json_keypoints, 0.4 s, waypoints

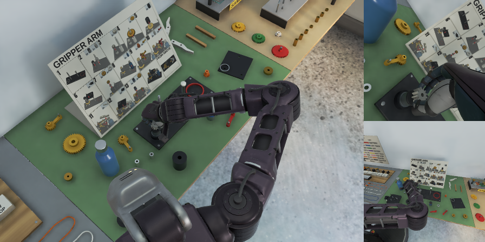R 485 -182 81, 8 -14 -99, 87 50 0, 19, tips 13 24 104, 20 55 105, 5 55 105, -9 36 47, -19 36 43. Base. Camera -56 28 1022, 46 -26 -85, -50 -87 0
{"arm": {"points": [476.1, -165.8, 199.4, 468.5, -191.7, 80.9, 502.1, -172.4, 80.8], "thumb": [13.1, 23.5, 104.5], "index": [19.9, 55.0, 105.3], "middle": [5.0, 54.9, 104.7], "ring": [-8.9, 35.9, 46.7], "little": [-18.5, 35.5, 42.8]}, "base": [0.0, 0.0, 0.000]}

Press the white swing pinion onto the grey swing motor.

{"arm": {"points": [476.3, -165.7, 196.6, 475.3, -187.7, 78.1, 495.5, -176.1, 78.0], "thumb": [14.2, 36.0, 101.3], "index": [18.5, 47.9, 103.4], "middle": [5.2, 49.0, 102.9], "ring": [-9.1, 36.1, 46.3], "little": [-18.2, 35.6, 42.9]}, "base": [0.1, 0.1, 0.000]}
